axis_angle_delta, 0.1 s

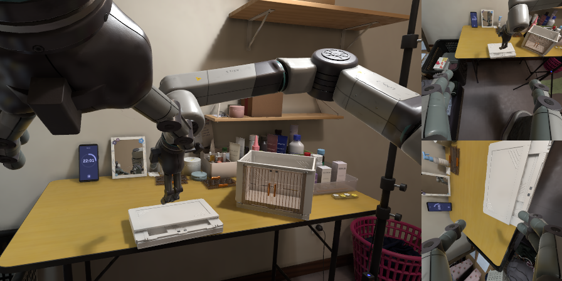R 721 -269 172, 51 -37 -78, -70 36 -62, 89, tips 0 -54 145, 12 53 147, -12 53 147. L 503 106 364, 49 -64 -59, -79 -62 2, 126, tips 0 75 145, 12 -74 147, -12 -74 147. Camera 304 286 418, 44 -88 -20, -89 -45 2

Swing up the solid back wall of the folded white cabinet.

right position: 1.5 -0.3 -2.7; rotation: 0.53 0.08 -0.85 7.7; gripper: 9.0; thumb: 0.0 0.0 0.1; index: 0.0 0.1 0.0; middle: 0.0 0.1 0.0
left position: 0.0 0.0 0.0; rotation: -0.24 -0.93 -0.29 0.1
